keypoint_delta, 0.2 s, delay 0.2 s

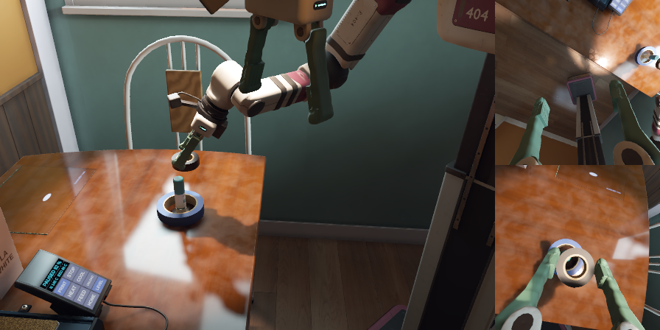R -145 478 848, -54 84 5, 8 -1 100, 59. L 40 182 458, 0 100 0, -64 0 77, 100. Camera 629, 0 51 86, 100 0 0

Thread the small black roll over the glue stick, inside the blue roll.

R484509483502499504497501486 L500500500
